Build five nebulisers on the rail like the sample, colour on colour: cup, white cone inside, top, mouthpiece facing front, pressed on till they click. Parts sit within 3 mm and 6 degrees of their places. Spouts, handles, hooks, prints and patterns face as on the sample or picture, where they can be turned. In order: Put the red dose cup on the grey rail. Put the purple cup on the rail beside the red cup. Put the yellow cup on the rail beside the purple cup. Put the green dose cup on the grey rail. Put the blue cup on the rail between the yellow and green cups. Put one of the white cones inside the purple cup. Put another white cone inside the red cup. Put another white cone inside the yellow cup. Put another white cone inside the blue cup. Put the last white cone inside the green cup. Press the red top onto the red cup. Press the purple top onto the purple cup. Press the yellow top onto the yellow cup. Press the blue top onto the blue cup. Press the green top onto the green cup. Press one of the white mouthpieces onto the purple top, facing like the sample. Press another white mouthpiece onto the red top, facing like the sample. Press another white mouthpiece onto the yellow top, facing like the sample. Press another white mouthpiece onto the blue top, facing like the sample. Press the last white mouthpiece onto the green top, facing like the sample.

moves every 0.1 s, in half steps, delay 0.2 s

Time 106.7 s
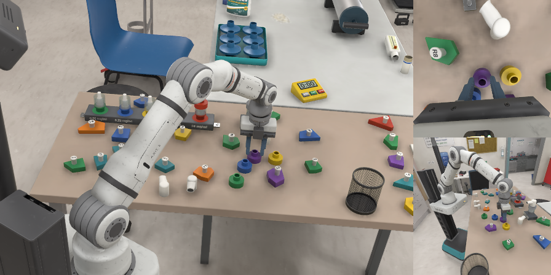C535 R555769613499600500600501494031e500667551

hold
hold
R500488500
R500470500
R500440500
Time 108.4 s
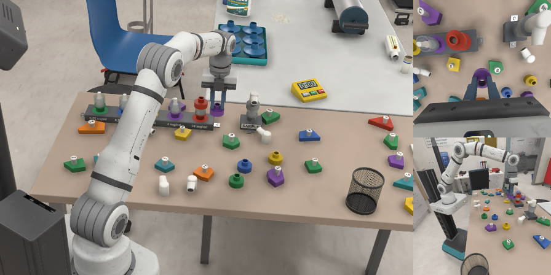C535 R520741639500600499600500494021e480660557

R399492571
R414502561
R432512549
R458518529
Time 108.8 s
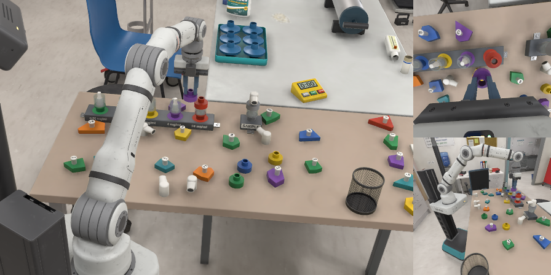C535 R497738655500600499600500494021e471666567

R480518514
R494510503
R498504499
hold
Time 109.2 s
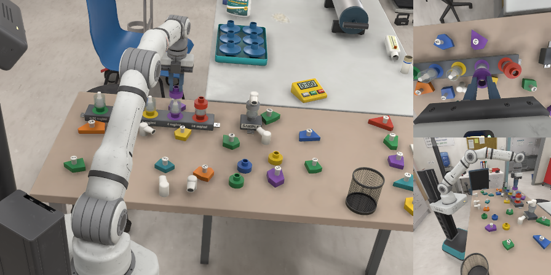C535 R487742663500600499600500494021e467672572

hold
R503504499
R503512499
R501524498
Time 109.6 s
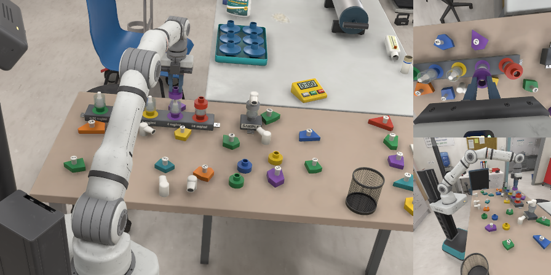C535 R487742663500600500600500494021e467672572

R500532500
R500530500
R500524500
R498520499
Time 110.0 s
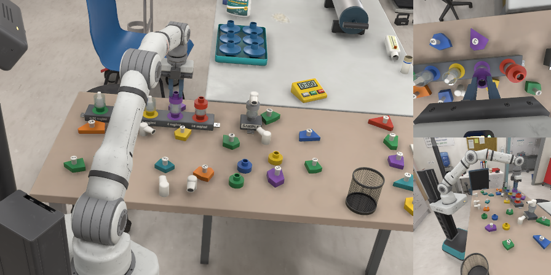C535 R487748662500600500600500494021e468673573

R500522500
R500526500
R500536500
R500544500
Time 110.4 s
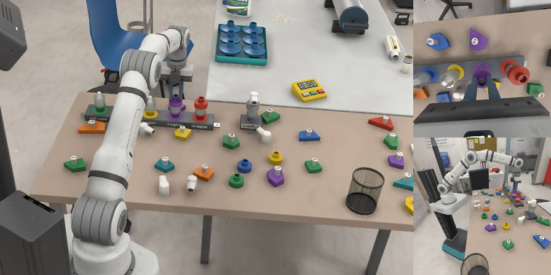C535 R487750662500600501600500494021e468673573

R500552500
hold
hold
R500524500
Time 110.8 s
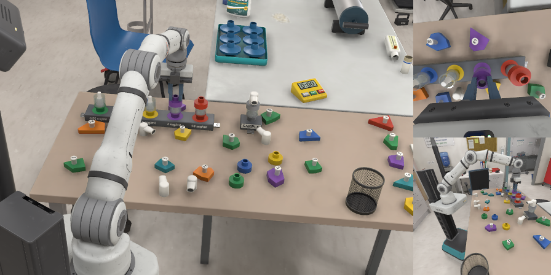C535 R487751662500600502600500494022e468673573

R500506500497502501510
R500500500499502502508
hold
R503500499500500500500
